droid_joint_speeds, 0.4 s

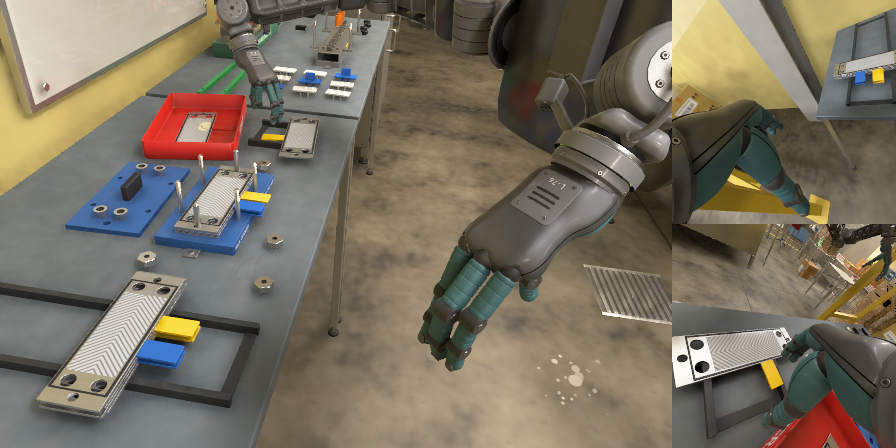R joints 80 100 -92 81 127 -94 -116, 308 -612 75, 1 0 -100, -9 100 0, 84, tips 15 -3 124, 24 97 125, 6 97 126, -10 40 66. L joints 59 57 -40 126 58 -98 52, 496 235 229, 0 0 -100, -100 0 0, 96, tips 15 12 123, 21 -106 124, 4 -106 125, -12 -107 122. Torso joints 262. Base. Camera 792 433 533, -46 -69 -56, -85 53 5

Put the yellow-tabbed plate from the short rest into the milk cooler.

[0.08, 0.12, -0.06, 0.62, -0.49, -0.42, -0.81, 0.12, 0.000, 0.000, 0.000, 0.000, 0.000, 0.000, 0.000, 0.000, 0.000, 0.000, 0.000, 0.000, 0.00, 0.00, 0.00, 0.00, 0.00, 0.00, 0.00, 0.00, 0.000, 0.000, 0.000, 0.000, 0.000, 0.000, 0.000, 0.000, 0.000, 0.000, 0.000, 0.000, 0.001, 0.000, 0.000, 0.000]
